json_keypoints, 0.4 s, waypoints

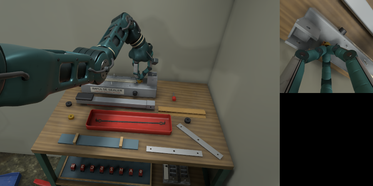R 627 -224 91, 2 0 -100, -9 100 0, 0, tips 0 -7 153, 6 4 153, -6 3 153. Base. Camera -88 -205 574, 78 -3 -63, 0 -100 4
{"arm": {"points": [624.7, -224.2, 211.1, 628.4, -234.0, 91.2, 626.5, -214.1, 91.2], "thumb": [0.0, -7.3, 153.1], "index": [6.4, 3.7, 152.9], "middle": [-5.6, 3.3, 153.1]}, "base": [0.0, 0.0, 0.000]}

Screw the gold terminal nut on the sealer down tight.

{"arm": {"points": [624.9, -223.2, 216.4, 630.1, -230.9, 96.3, 619.4, -214.0, 96.4], "thumb": [0.0, -0.2, 149.7], "index": [-2.5, -1.3, 148.2], "middle": [3.8, -2.4, 148.0]}, "base": [-0.1, 0.0, 0.000]}
